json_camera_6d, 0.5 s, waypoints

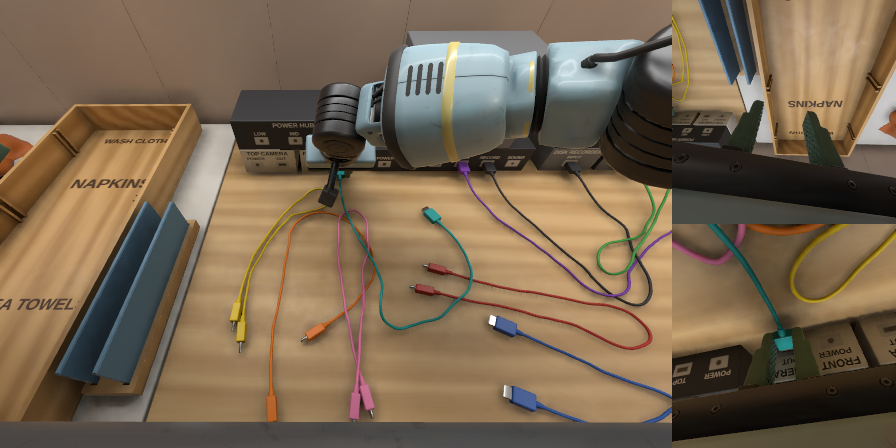R 8 -105 577, 0 13 99, -100 0 0, 19. L -389 -84 304, 7 38 92, -96 -21 15, 45. Base. Head 0 53. Camera 428, 0 -60 -80
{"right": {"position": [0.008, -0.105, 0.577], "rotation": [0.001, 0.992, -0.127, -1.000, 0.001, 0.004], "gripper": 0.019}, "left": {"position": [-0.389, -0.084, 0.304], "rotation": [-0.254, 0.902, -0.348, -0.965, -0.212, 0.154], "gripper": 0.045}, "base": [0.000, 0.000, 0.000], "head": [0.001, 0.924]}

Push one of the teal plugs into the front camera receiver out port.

{"right": {"position": [0.008, -0.118, 0.587], "rotation": [0.001, 0.993, -0.121, -1.000, 0.001, 0.005], "gripper": 0.000}, "left": {"position": [-0.388, -0.083, 0.305], "rotation": [-0.254, 0.902, -0.349, -0.965, -0.212, 0.155], "gripper": 0.045}, "base": [0.000, 0.000, 0.000], "head": [0.001, 0.922]}
